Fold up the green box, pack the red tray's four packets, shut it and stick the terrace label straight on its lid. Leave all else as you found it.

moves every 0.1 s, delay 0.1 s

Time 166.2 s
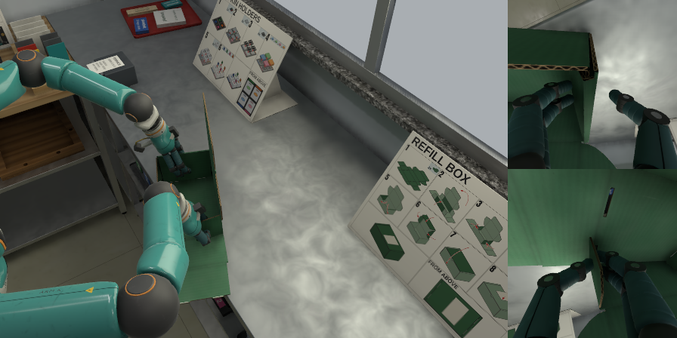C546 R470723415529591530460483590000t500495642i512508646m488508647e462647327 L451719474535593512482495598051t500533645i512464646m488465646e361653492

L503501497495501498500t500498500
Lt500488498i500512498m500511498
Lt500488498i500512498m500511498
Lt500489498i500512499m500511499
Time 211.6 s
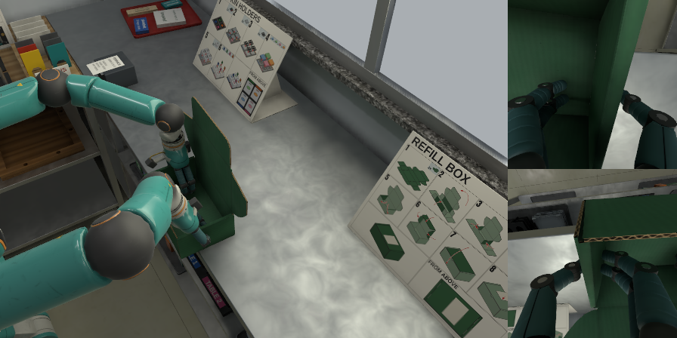C546 R469720410531593518452499588016t500486644i512520646m488518646e455624338 L449726462498600503447497585072t500545645i512455646m488457646e378658478

R502501498511498506500
R502500498512497507500
R502499499509498505500 Li500500501
hold
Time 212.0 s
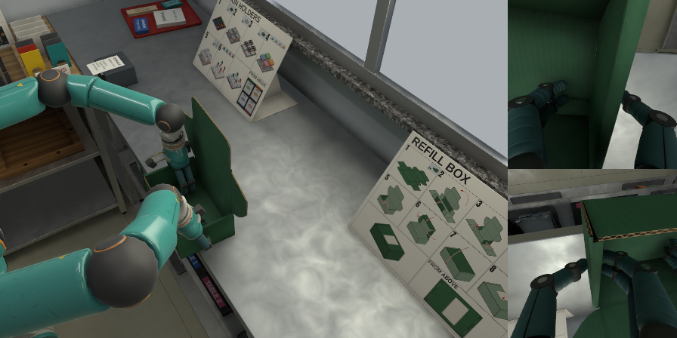C546 R470720410523592532450483585015t500487643i512520647m488518647e457626329 L449726462498600503447497585072t500545645i512456646m488457646e378658478

R501499501t500516493i500481493m500479491 Lm500494501
hold
hold
R502499500505499503500 Li500500501m500494501
R502499499509498505500
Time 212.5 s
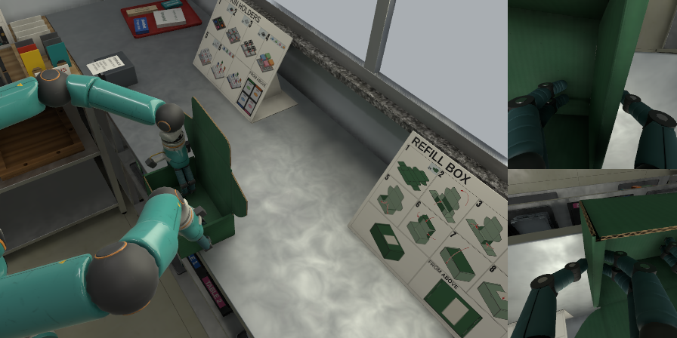C546 R470720410522591534450480584015t500487643i512519647m488518647e457627327 L449726462498600503447497585072t500545645i512456646m488457646e378658478

R503498498511498506500
R503498498511498505500 Lm500493501
R502498498511497505500e500505480
R501498498510497505500 Li500501501
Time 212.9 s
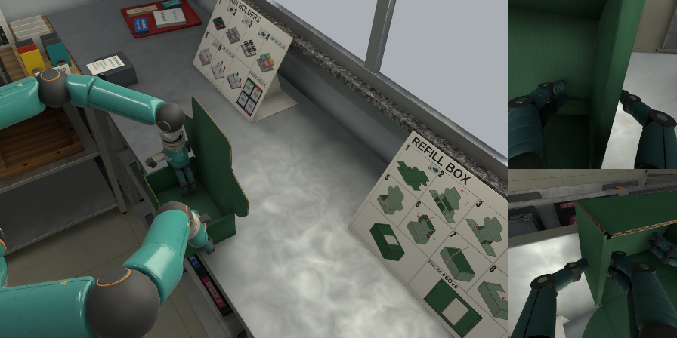C546 R470720409514586548450464579014t500487643i512518647m488518647e458630318 L449726462498600503447497585072t500545645i512455647m488456646e378658478

R501498498507499504500
Lm500493501
Li500502501
hold
